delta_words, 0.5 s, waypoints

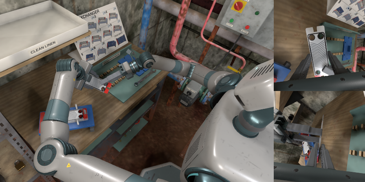R -99 726 674, -85 44 -30, 24 82 52, 11. L -153 729 678, 25 82 52, 35 -57 74, 59. Base. Camera 848, 8 75 65, 99 -11 0

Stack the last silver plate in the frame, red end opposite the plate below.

R right 4 up 2 away 1 tipaway 0 open 9 L left 3 down 2 near 1 tipaway 0 close 6 B500500500
